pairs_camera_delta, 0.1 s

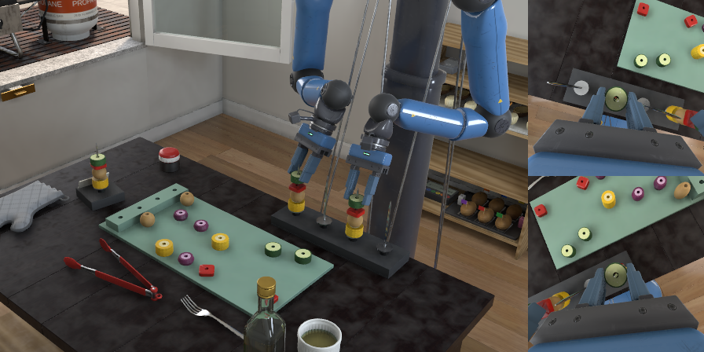R 91 -6 1759, -41 89 20, -56 -42 71, 38. L 227 52 1661, -28 96 8, -83 -28 48, 38. Base. Camera 993, 2 -87 -48

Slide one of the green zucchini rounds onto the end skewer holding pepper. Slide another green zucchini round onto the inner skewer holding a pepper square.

R: position x=-1 y=+14 z=+8 rotation rx=-0.3 ry=+0.2 rz=-0.4 grip=+15 | L: position x=+0 y=+13 z=+8 rotation rx=+0.3 ry=-0.2 rz=+0.4 grip=+15 | base forward=+0 left=+0 turn_left=+0.0
